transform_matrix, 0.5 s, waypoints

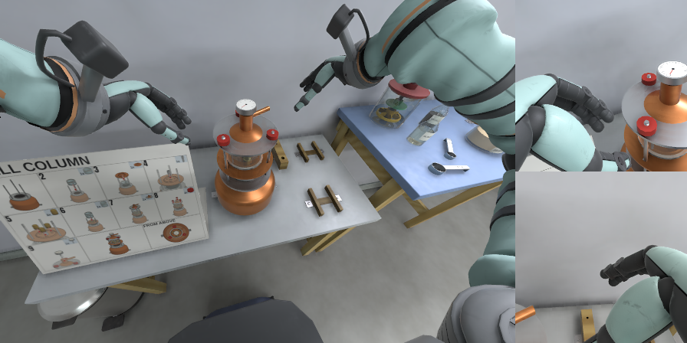R 532 -209 344, 30 49 -82, 86 -51 0, 81, tips 13 -10 103, 17 87 105, 3 90 105. L 453 32 343, 5 -57 -82, -100 -9 0, 31, tips 13 -17 104, 20 -61 106, 5 -61 105. Base. Head -14 37. Camera 212 -22 525, 59 -19 -79, -23 -97 6
right matrix: 0.421 0.858 0.295 0.532 0.702 -0.514 0.493 -0.209 0.575 0.000 -0.818 0.344; gripper: 0.081; thumb: 0.013 -0.010 0.103; index: 0.017 0.087 0.105; middle: 0.003 0.090 0.105
left matrix: 0.069 -0.996 0.051 0.453 -0.817 -0.085 -0.571 0.032 0.573 -0.002 -0.820 0.343; gripper: 0.031; thumb: 0.013 -0.017 0.104; index: 0.020 -0.061 0.106; middle: 0.005 -0.061 0.105
base: 0.000 0.000 0.000
head: -0.245 0.647

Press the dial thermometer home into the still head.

done
